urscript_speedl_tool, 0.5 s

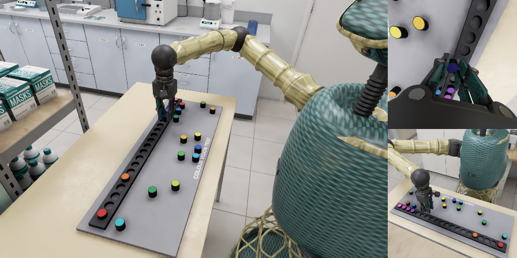R -89 540 812, 0 100 0, -97 0 24, 22. Camera 1486, 3 60 80, 100 -4 0

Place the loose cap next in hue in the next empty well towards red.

speedl(in_tool([-0.123, 0.044, 0.031, 0.00, 0.00, 0.00]), a=5)
rq_move(255)
